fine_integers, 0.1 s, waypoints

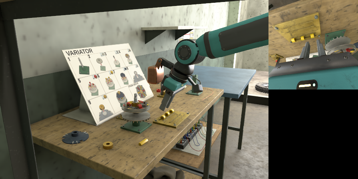R 473 -230 66, 37 -17 -91, 42 91 0, 24. Camera 455 563 344, 16 -95 -26, -99 -16 -2
47287,-23012,6623,5871,26671,-1291,2437

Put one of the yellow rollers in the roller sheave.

47780,-22931,4623,5908,26679,-1241,2436
